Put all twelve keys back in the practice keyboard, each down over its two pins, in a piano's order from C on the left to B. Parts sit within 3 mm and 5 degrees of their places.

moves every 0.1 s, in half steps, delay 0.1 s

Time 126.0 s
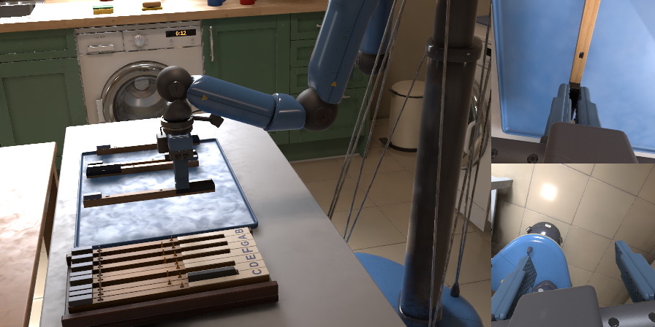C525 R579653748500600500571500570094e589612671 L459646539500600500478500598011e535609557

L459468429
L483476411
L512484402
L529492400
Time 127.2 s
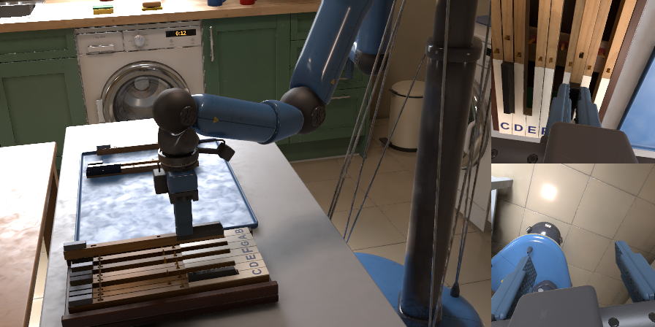C525 R579652748500600500571500570094e589612671 L469640476500600500477500597011e525600530

L520504441
L513506461
L508506477
L504504491
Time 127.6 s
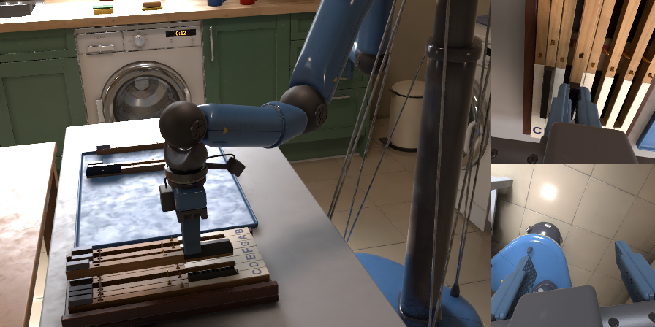C525 R579652748500600500571500570094e589612671 L472641466500600500477500597011e525597525

hold
hold
L500502500
L500506500
L500508500
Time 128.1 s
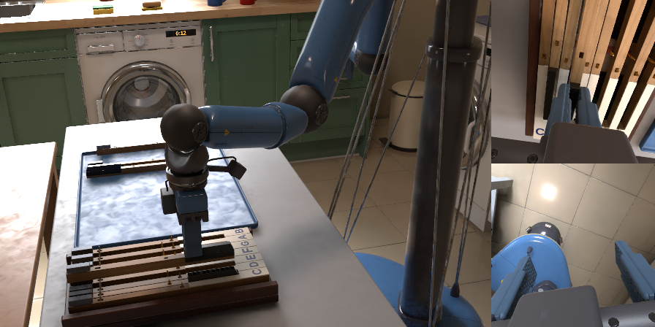C525 R579653748500600500571500570094e589612671 L472642466500600499477500597011e525597525

L500508500
L500512500
L500514500
L500516500
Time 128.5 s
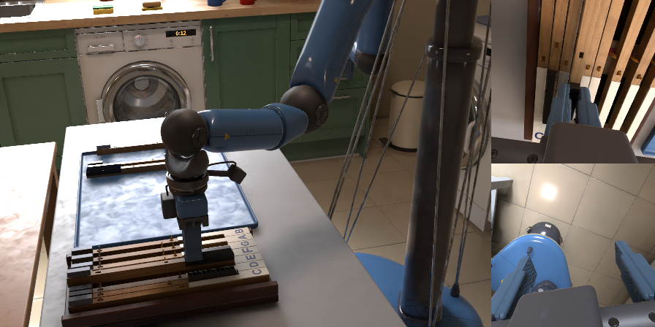C525 R579653748500600500571500570094e589612671 L472645466500600500477500597011e525598525

L500516500
L500516500
L501514502
L500510500
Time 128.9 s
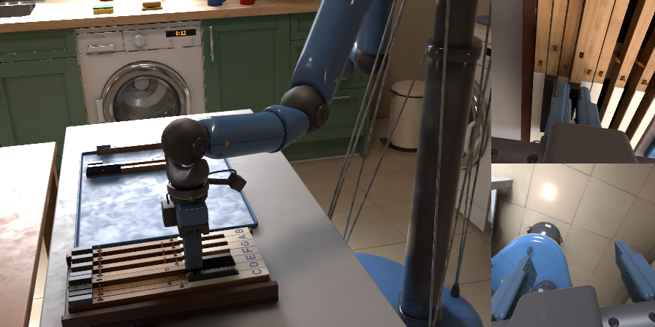C525 R579653748500600500571500570094e589612671 L472648466500600500477500597011e525598526

L500506500
L500502500502500499500
hold
hold
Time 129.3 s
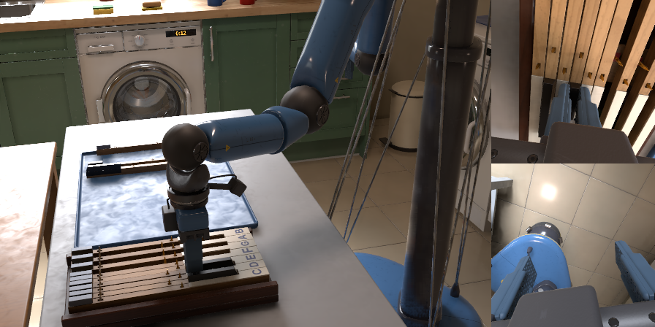C525 R579653748500600500571500570094e589612671 L472650466500600500477500597011e525598525

hold
L500500500500500500510
L500500500500500500508
hold
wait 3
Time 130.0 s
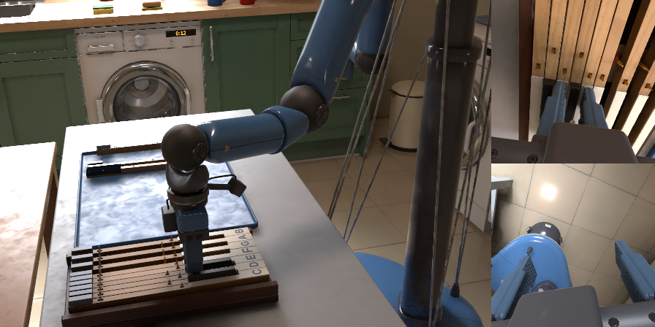C525 R579653748500600500571500570094e589612671 L472650466500600500477500597019e525598525

L500490500
L500472500
L495468512500504500500
L484482534500510500500
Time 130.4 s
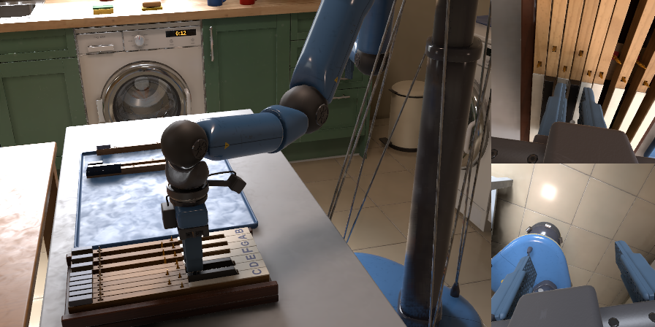C525 R579653748500600500571500570094e589612671 L472646466500600500477500597019e525598525

L473494554500522500500
L467496568500536500500
L463498575500546500500
L463500575500552500500
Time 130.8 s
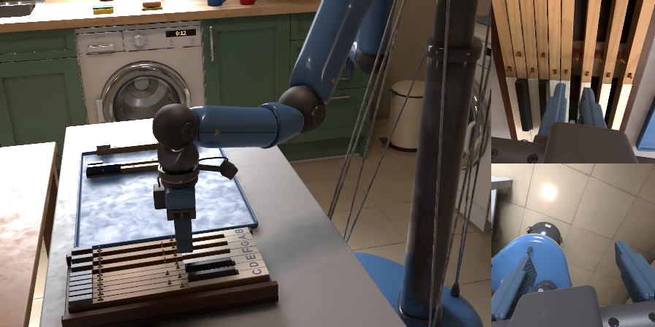C525 R579653748500600500571500570094e589612671 L466644479500600500499500600019e524600533

L464500572500552500500
L465500569500552500500
L466500567501552502500
L469500565503552501500
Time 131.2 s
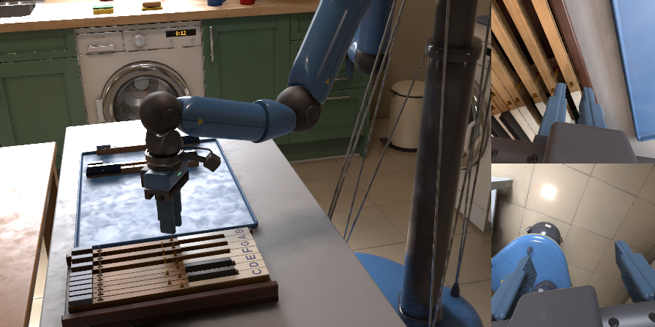C525 R579653748500600500571500570094e589612671 L458644495500600499539501592019e523602539

L468500563502552499500
L467500561500554500500
L469500560500552500500
L471502559500552500500
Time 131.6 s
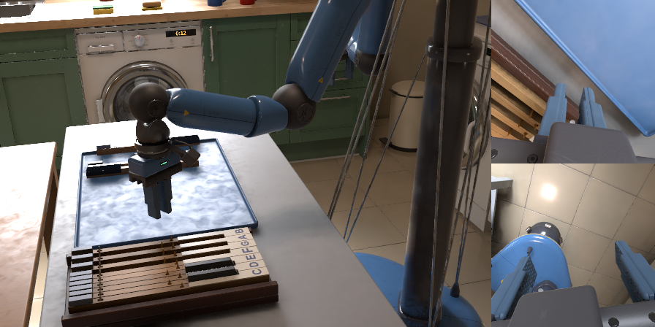C525 R579653748500600500571500570094e589612671 L451645509500600500572500569019e520602544

L471506559500552500500
L471512559500552500500
L472514557501552502500
L472516557503552501500
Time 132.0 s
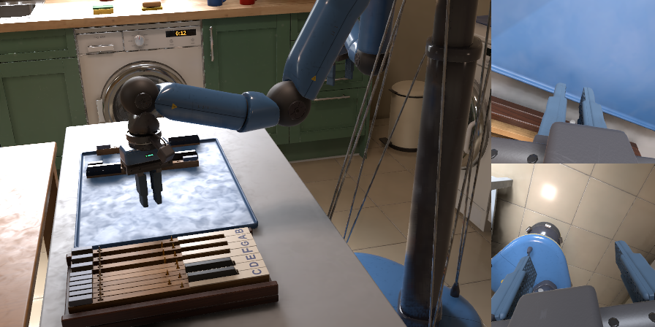C525 R579653748500600500571500570094e589612671 L444647523500600499594500535019e518602549

L471514559502552499500
L471510559500552500500
L471506559500552500500
L471504559501552502500
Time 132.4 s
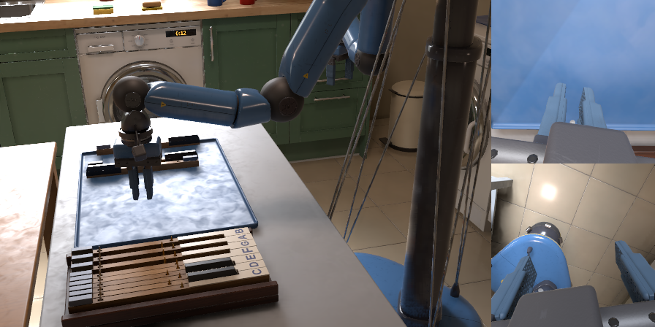C525 R579653748500600500571500570094e589612671 L438649534500600500600500500019e515601552

L471506559501552502500
L471504559500552500500
L469502560500552500500
L468504563500552500500
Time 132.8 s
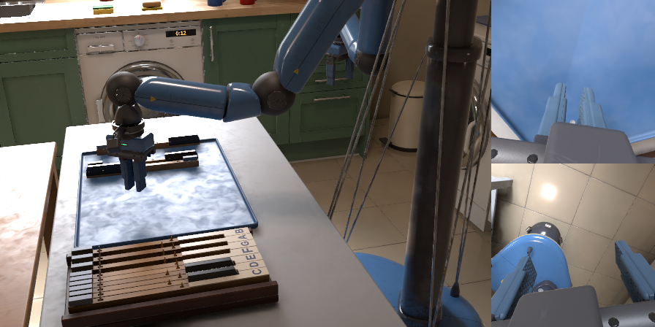C525 R579653748500600500571500570094e589612671 L432650547500600500592500460019e511599557

L468502566500552500500
L468500566500552500500
L466498567501552502500
L465498569503552501500
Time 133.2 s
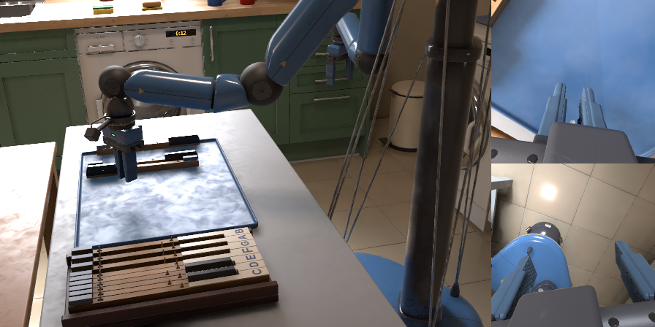C525 R579653748500600500571500570094e589612671 L424651564500600499564499423019e502593564

L464500572502550499500
L464500572500548500500
L469500567501540502500
L473500558501530502500
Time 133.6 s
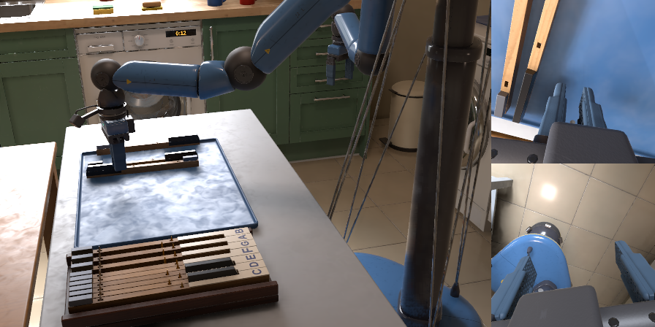C525 R579653748500600500571500570094e589612671 L416651580500600500531500405019e494585571

L477502545500518500500
L484504529
L491504516
L497502506501500502500
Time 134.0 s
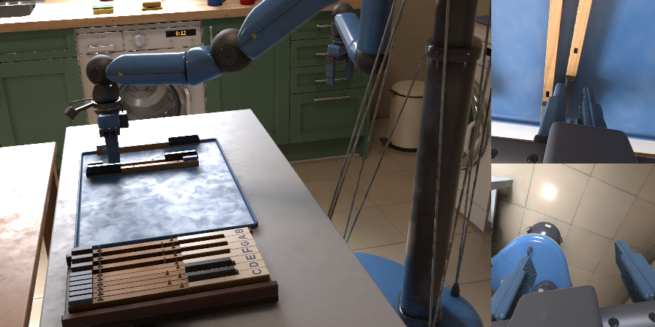C525 R579653748500600500571500570094e589612671 L412652589501600500520499402019e488578575

L500500500
hold
hold
hold
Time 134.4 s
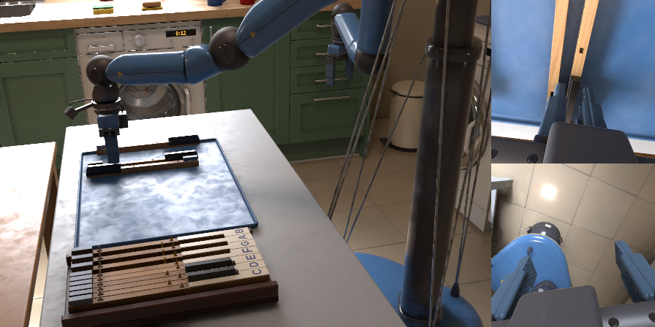C525 R579653748500600500571500570094e589612671 L411652589500600500520500402019e488578575

L499504498
L501506497
L501510497
L500514500
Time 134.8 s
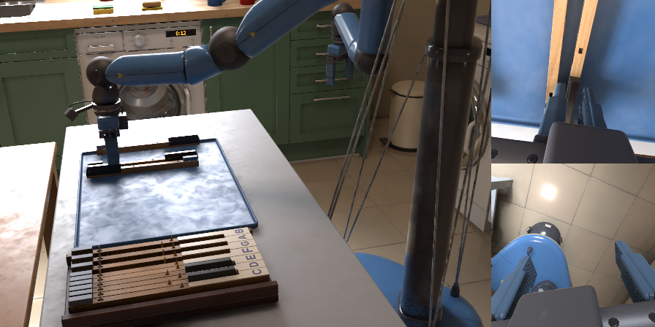C525 R579653748500600500571500570094e589612671 L411654589500600500520500402019e488578575

L500512500
L500510500
L500508500
L500504500
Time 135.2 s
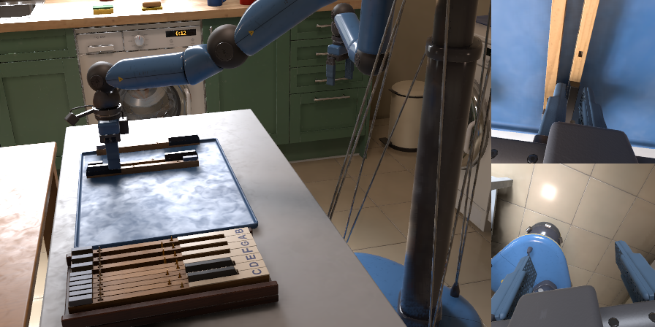C525 R579653748500600500571500570094e589612671 L411656589500600500520500402019e487577575

hold
hold
L500500500500500500481
hold
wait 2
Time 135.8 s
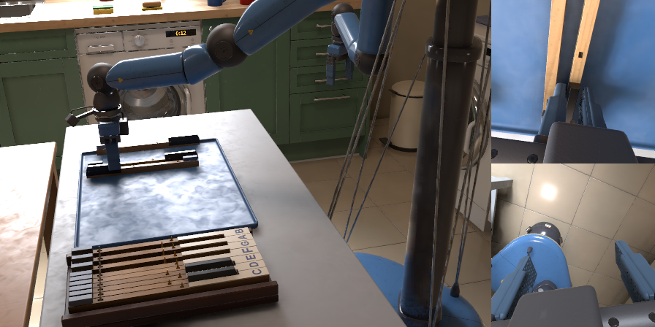C525 R579653748500600500571500570094e589612671 L411657589500600500520500402012e487577575

L500496500
L500484500
L500470500
L502460499
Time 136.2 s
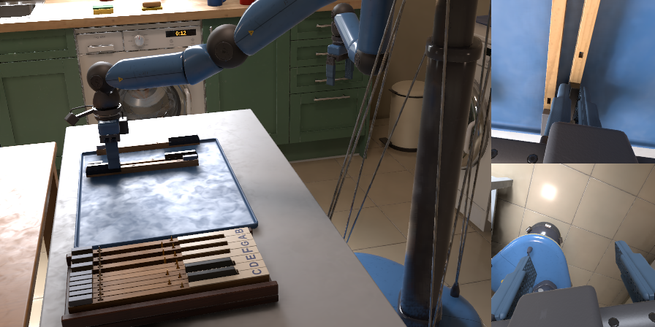C525 R579653748500600500571500570094e589612671 L411655589500600500520500402011e488577575

L503456496500498500500
L512468480500492500500
L522482461500484500500
L531494444501470497500
